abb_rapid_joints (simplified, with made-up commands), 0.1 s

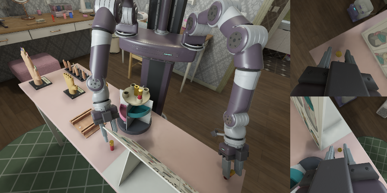R joints -4 40 63 44 75 20 -107, 575 -72 103, 40 37 -84, 68 -73 0, 31. L joints 26 62 31 65 0 -12 0, 559 427 53, 49 24 -84, 43 -90 0, 44. Torso joints 786. Base. Camera 871 96 618, -74 -12 -66, -24 97 9
T_ROB_R: MoveAbsJ [-4.5,40.3,62.8,44.1,74.6,20.4,-107.2], v10, fine, tool0;
T_ROB_R: g_MoveTo 30.7;
T_ROB_L: MoveAbsJ [25.6,62.2,30.8,65.3,-0.1,-11.5,0.3], v10, fine, tool0;
T_ROB_L: g_MoveTo 44.4;
Set_torso [786.4];
Set_base [0.0,0.0,0.0];

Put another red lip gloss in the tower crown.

T_ROB_L: MoveAbsJ [25.7,62.3,30.8,65.3,-1.8,-11.4,1.5], v10, fine, tool0;
T_ROB_L: g_MoveTo 4.4;
Set_base [0.1,0.0,0.0];
